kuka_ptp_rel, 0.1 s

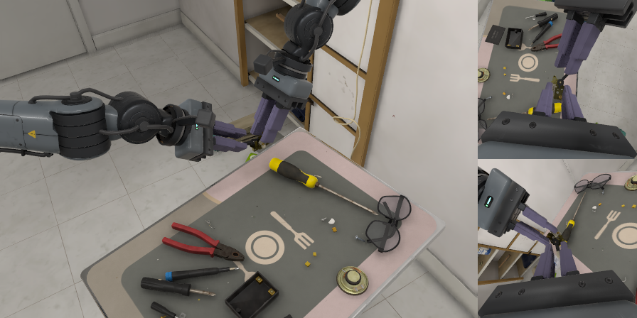R joints 13 21 -66 99 -29 -24 -126, 263 148 162, 7 80 -60, 79 -41 -46, 16. L joints 12 70 -63 119 -32 -13 -154, 265 204 155, 11 -53 -84, -99 -13 -5, 21. Torso joints 465. Base. Camera 768 -78 686, -63 28 -72, 48 88 -8

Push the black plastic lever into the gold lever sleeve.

R: PTP_REL {A1 -0.45, A2 -0.16, A3 1.16, A4 -1.72, A5 -0.93, A6 3.94, A7 2.10}
L: GRIP(0.4)
